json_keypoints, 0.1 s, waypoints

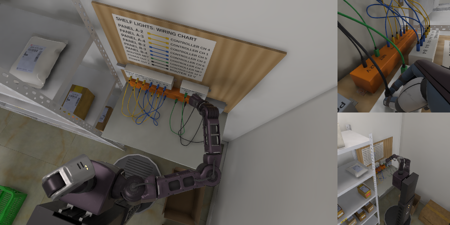R 594 -296 1069, 70 -14 -70, 4 99 -17, 0, tips 12 30 105, 13 48 106, 6 38 53, -9 36 47, -19 35 43. Base. Camera 168 -266 1977, 31 10 -94, 32 -95 1
{"arm": {"points": [510.0, -278.9, 1153.5, 593.3, -306.0, 1070.8, 594.0, -286.2, 1067.5], "thumb": [12.4, 30.4, 104.6], "index": [13.4, 48.4, 106.0], "middle": [5.6, 37.7, 52.7], "ring": [-8.9, 35.8, 47.4], "little": [-18.5, 34.9, 43.0]}, "base": [0.0, 0.0, 0.000]}

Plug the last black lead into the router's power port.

{"arm": {"points": [509.2, -276.9, 1152.3, 592.3, -305.1, 1069.7, 593.3, -285.2, 1066.4], "thumb": [16.1, 44.7, 100.2], "index": [15.8, 34.8, 101.5], "middle": [5.5, 37.8, 53.2], "ring": [-8.9, 36.8, 46.4], "little": [-18.0, 34.9, 43.9]}, "base": [0.2, -0.5, -0.001]}
